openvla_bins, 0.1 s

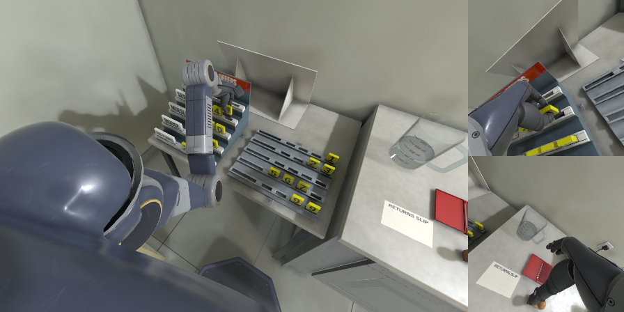R 543 67 378, 0 56 83, 53 -70 48, 96, tips 15 -12 123, 21 106 124, 4 106 125, -13 107 122, -28 104 102. L -24 -178 734, 2 54 84, -44 76 -48, 0, tips 15 -35 124, 16 -55 126, 7 -45 63, -10 -42 56, -22 -42 51. Base. Head 32 56. Camera 1470, 0 -56 -83

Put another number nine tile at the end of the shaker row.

128 128 128 128 128 128 255 128 128 128 128 128 128 128 128 128 128 128 128 128 128 128 128 130 130 130 129 127 0 128 128 128 128 128 128 128 128 128 128 128 128 128 128 128 128 128 128 128 128
